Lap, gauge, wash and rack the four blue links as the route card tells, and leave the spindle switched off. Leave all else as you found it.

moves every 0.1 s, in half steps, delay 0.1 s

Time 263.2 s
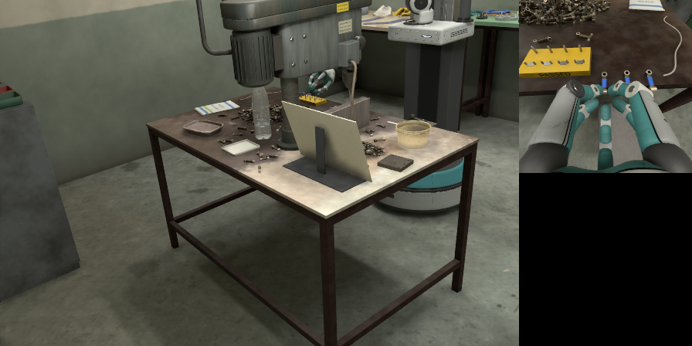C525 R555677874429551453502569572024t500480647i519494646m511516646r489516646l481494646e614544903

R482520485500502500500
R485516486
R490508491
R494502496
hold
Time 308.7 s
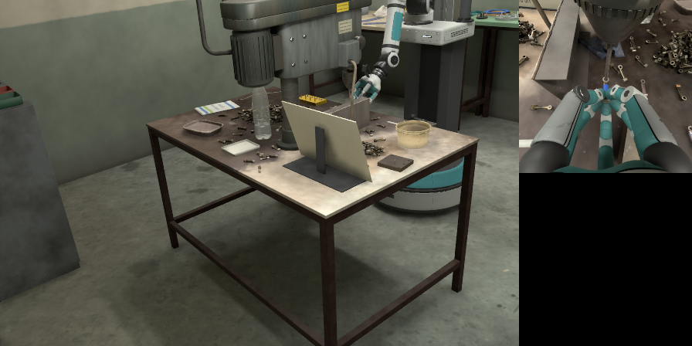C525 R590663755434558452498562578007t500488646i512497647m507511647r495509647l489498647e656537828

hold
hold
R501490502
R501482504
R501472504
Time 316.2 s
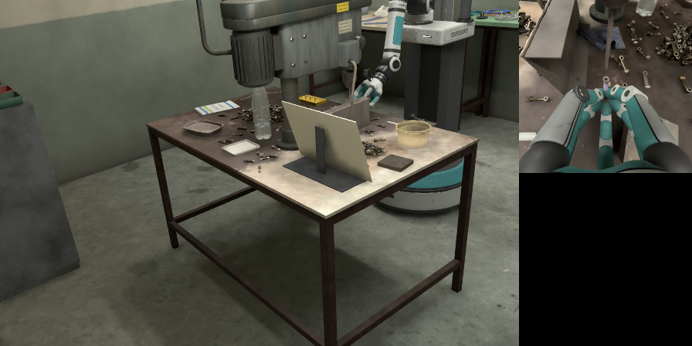C525 R592668758434558452498562578007t500488647i513497647m507510647r495508647l489497646e656540826

hold
hold
hold
hold
hold
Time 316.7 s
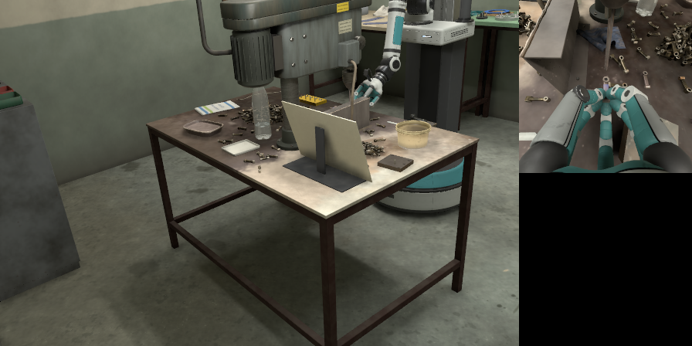C525 R592668758434558452498562578007t500488647i513497647m507510647r495508647l489497646e656540826

hold
hold
hold
hold
hold
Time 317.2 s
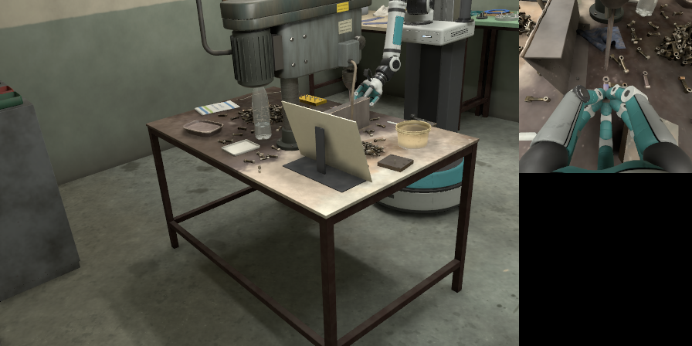C525 R592668758434558452498562578007t500488647i513497647m507510647r495508647l489497646e656540826

hold
hold
hold
hold
R507498508
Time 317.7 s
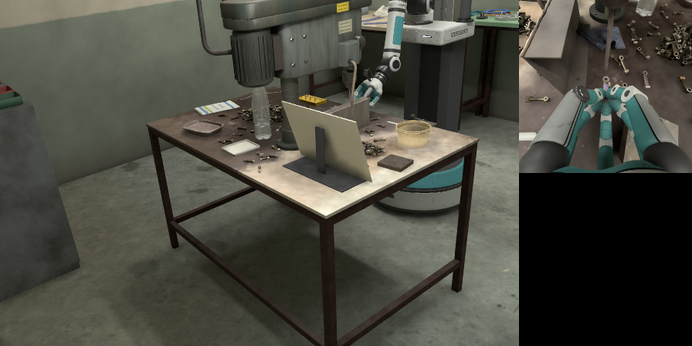C525 R592668758434558452498562578007t500488647i513497647m507510647r495508647l489497646e656540826

R515498514
R525496525
R533494535
R531484549499500503500
R523476562498500505500
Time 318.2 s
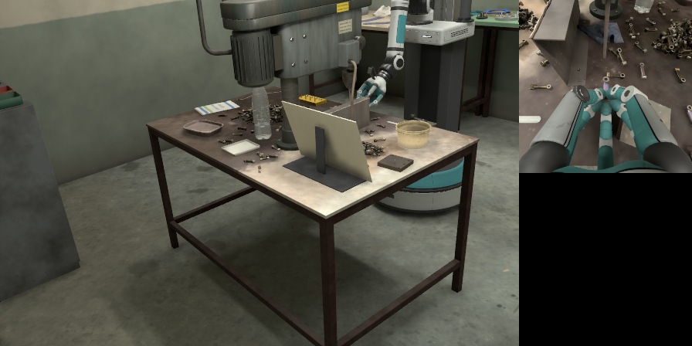C525 R597668762434558452498562578007t500488647i513497647m507510647r495508647l489497646e657537827

R509474577496502508500
R497480590498502507500
R490494596498502505500
R485506600497502503500
R486512602
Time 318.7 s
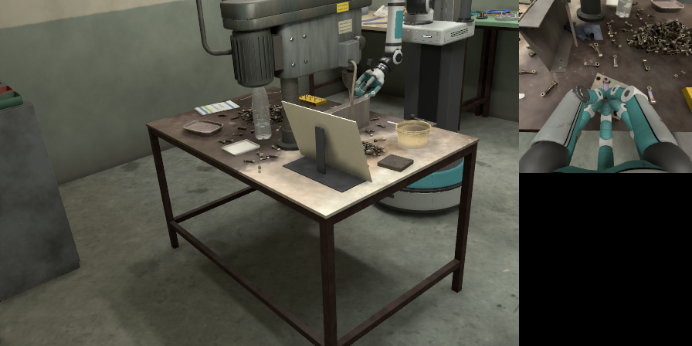C525 R599664787430553452495564577007t500488647i513497647m507510647r495508647l489497646e655531833

R484514603497500503500
R478520598498502505500
R472526592498502505500
R469534582498502505500
R468538572498504505500
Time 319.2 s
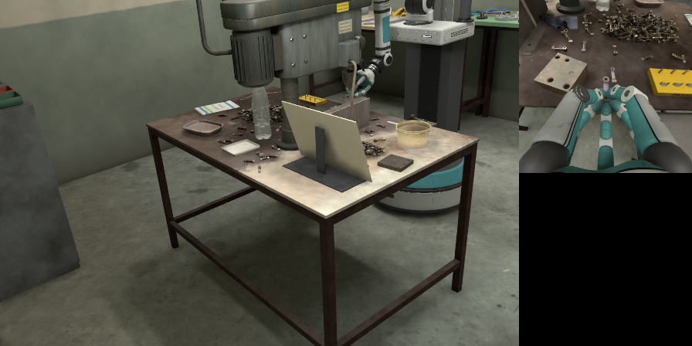C525 R592669813428549451494566575007t500488647i513497647m507510647r495508647l489497646e639535842

R473530551498502505500
R483518531i486507491m481482482
R493508515
hold
R501498502500502500500
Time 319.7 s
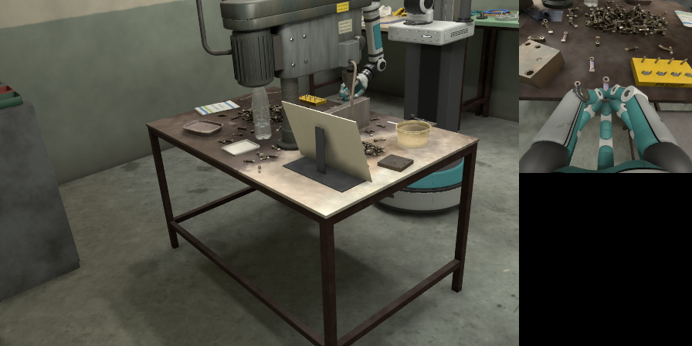C525 R587676823426547451493567574007t500488647i513497647m507510647r495508647l489497646e628545849

hold
hold
hold
hold
hold
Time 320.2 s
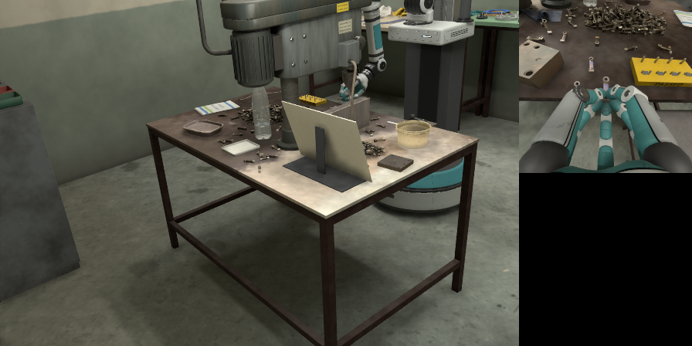C525 R587675823426547452494566574007t500488647i513497647m507510647r495508647l489497646e628545849

hold
hold
hold
hold
hold
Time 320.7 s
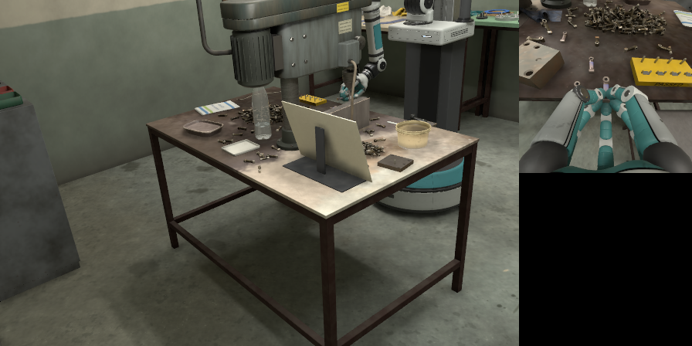C525 R587675823426547452494566574007t500488647i513497647m507510647r495508647l489497646e628545849

hold
hold
hold
hold
hold
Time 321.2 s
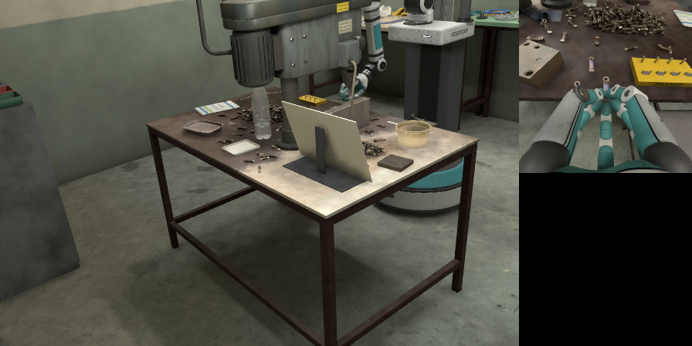C525 R587675823426547452494566574007t500488647i513497647m507510647r495508647l489497646e628545849

hold
hold
hold
hold
hold
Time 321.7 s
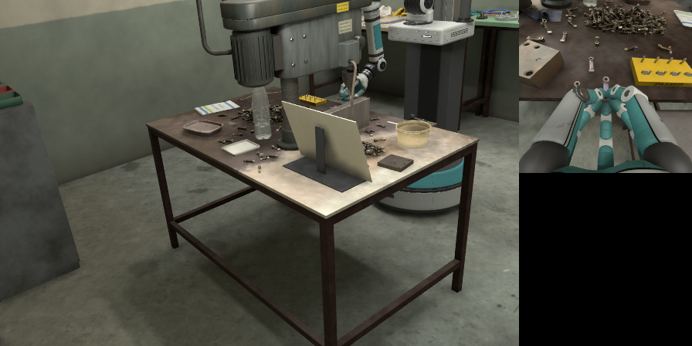C525 R587675823426547452494566574007t500488647i513497647m507510647r495508647l489497646e628545849

hold
hold
R497508499500498500500
R495518498499498498500
R497524499
